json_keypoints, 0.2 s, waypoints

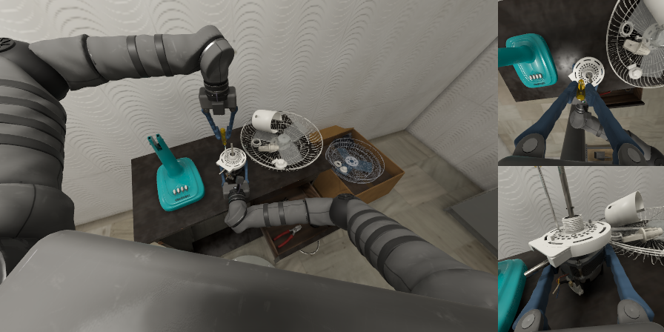R 508 148 344, 95 29 -11, 29 -96 -3, 92. L 498 169 536, 1 3 -100, 25 -97 -3, 13. Camera 91 11 942, 57 9 -81, 16 -99 0
{"right": {"points": [393.6, 113.6, 357.5, 491.7, 202.0, 345.9, 523.9, 94.4, 343.0]}, "left": {"points": [497.0, 165.2, 655.6, 502.2, 152.6, 535.2, 493.8, 185.0, 536.1]}}

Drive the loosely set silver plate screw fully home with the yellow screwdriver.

{"right": {"points": [394.2, 114.3, 357.0, 493.5, 198.0, 344.7, 523.0, 99.8, 342.4]}, "left": {"points": [499.0, 166.6, 649.6, 496.1, 160.0, 529.4, 503.8, 178.5, 529.9]}}
